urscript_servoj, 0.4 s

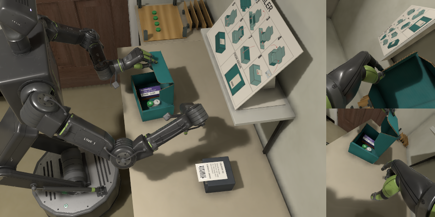R joints 52 29 -20 69 72 -99 -62, 554 -246 126, 0 0 -100, 20 98 0, 58, tips 15 -3 124, 15 96 125, 7 44 74, -10 40 66, -21 39 60. L joints 46 25 -78 121 -49 -84 79, 506 25 231, 90 -3 -44, -44 0 -90, 0, tips 15 -39 124, 17 -50 125, 6 -45 63, -10 -43 56, -22 -42 51. Torso joints 399. Base. Camera 227 -904 1184, 20 57 -80, 95 -30 2
servoj([0.9088, 0.5095, -0.3461, 1.1963, 1.2594, -1.7245, -1.0819]) # right
rq_move(102) # right
set_thumb([0.015, -0.003, 0.124]) # right
set_index([0.015, 0.096, 0.125]) # right
set_middle([0.007, 0.044, 0.074]) # right
set_ring([-0.010, 0.040, 0.066]) # right
set_little([-0.021, 0.039, 0.060]) # right
servoj([0.7982, 0.4318, -1.3544, 2.1073, -0.8519, -1.4612, 1.3867]) # left
rq_move(255) # left
set_thumb([0.015, -0.039, 0.124]) # left
set_index([0.017, -0.050, 0.125]) # left
set_middle([0.006, -0.045, 0.063]) # left
set_ring([-0.010, -0.043, 0.056]) # left
set_little([-0.022, -0.042, 0.051]) # left
set_torso([0.399])
set_base([0.000, 0.000, 0.0000])

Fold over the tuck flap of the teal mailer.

servoj([0.9100, 0.5090, -0.3467, 1.1945, 1.2591, -1.7247, -1.0822]) # right
servoj([0.7664, 0.4402, -1.3838, 2.0715, -0.9243, -1.4468, 1.4376]) # left
set_thumb([0.015, -0.036, 0.124]) # left
set_index([0.017, -0.053, 0.125]) # left
set_middle([0.006, -0.046, 0.063]) # left
set_base([0.000, 0.000, 0.0001])
